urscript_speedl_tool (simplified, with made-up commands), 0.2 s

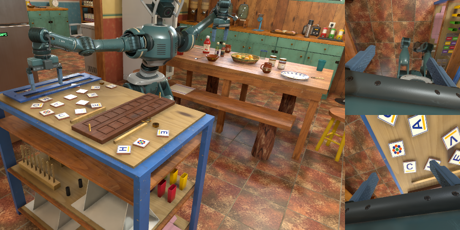R -524 401 1063, 2 100 -1, 64 0 77, 110. L 314 247 1659, 0 100 0, -73 0 -68, 110. Base. Camera 557, 3 43 90, 100 -7 0

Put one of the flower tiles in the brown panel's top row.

right: speedl(in_tool([0.022, -0.003, 0.000, 0.00, 0.01, 0.04]), a=5)
right: rq_move(0)
left: speedl(in_tool([0.000, 0.000, 0.000, 0.00, 0.00, 0.00]), a=5)
left: rq_move(0)
set_base([0.000, 0.000, 0.00])
